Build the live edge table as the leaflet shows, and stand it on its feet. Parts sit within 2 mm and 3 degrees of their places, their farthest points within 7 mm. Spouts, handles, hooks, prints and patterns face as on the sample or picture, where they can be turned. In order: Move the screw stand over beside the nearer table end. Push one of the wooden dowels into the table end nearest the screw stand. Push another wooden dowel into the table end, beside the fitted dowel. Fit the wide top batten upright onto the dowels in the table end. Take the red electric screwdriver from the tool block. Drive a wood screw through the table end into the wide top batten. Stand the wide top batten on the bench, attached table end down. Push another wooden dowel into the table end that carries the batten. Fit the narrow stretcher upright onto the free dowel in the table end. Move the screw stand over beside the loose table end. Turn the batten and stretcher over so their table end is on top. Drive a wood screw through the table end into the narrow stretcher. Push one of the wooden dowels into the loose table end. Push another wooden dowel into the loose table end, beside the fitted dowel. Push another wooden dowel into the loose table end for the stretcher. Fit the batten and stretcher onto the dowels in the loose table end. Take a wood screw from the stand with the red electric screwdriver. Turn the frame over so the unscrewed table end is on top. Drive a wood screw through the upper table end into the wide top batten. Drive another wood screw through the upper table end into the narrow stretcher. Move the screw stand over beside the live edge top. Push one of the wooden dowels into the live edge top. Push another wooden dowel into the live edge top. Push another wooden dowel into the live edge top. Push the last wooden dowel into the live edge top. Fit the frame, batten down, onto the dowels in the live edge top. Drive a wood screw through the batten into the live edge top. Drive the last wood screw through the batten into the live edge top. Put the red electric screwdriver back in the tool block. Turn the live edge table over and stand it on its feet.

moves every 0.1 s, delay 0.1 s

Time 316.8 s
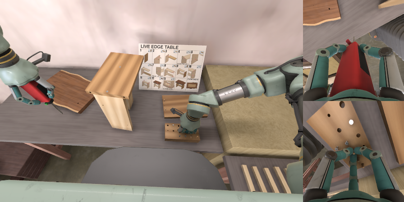C553 R542653317500600500589500545003t500491646i509505646m492504646e600553310 L395590325501600500600499495039t500525645i520484646m470490646e358534264 E502553

R501497499
R501496499
R501493499
R501490499
R501486499
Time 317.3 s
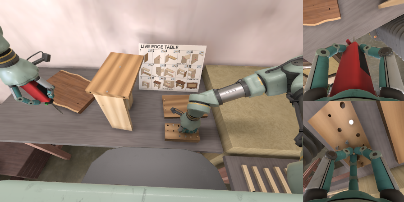C553 R542650317500600501589500546003t500491646i509505646m492505646e600552310 L395590325501600500600499495039t500525645i520484646m470490646e358534264 E502553

R501483499
R503482502500504500500
R505482507500508500500
R509485515500516500500
R512489524500523500500
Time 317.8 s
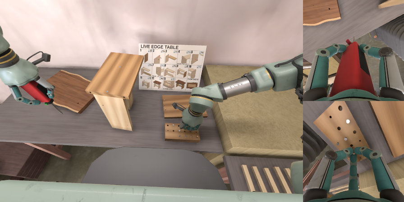C553 R544643320500600501593500537003t500491646i509505646m492505646e602547308 L395590325501600500600499495039t500525645i520484646m470490646e358534264 E502553

R517495532500532500500
R519500538500537500500
R521503540500540500500
R520503541500540500500
R520503541501540501500
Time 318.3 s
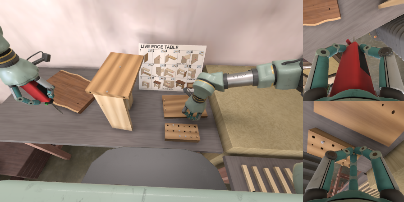C553 R552643337500600500598500480003t500491646i509505646m492505646e605550306 L395590325501600500600499495039t500525645i520484646m470490646e358534264 E502553

R520503541501540500500
R521503540501540500500
R520503540501540500500
R519504537501537500500
R517506532500532500500
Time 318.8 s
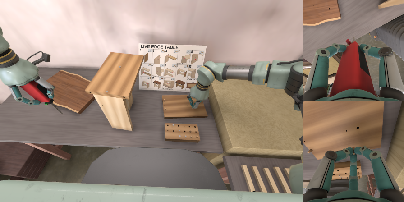C553 R561645356500600500567500425003t500491646i509505646m492505646e603556308 L395590325501600500600499495039t500525645i520484646m470490646e358534264 E502553

R513507524500524500500
R509508516501516500500
R505507508501509500500
R503505502
R501503499
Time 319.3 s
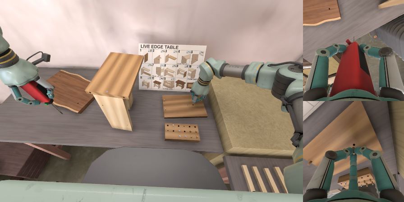C553 R564649364500600500545500411003t500491646i509505646m492505646e599560309 L395590325501600500600499495039t500525645i520484646m470490646e358534264 E502553

hold
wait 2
R501500499
R502502498
R502505497
R502507497
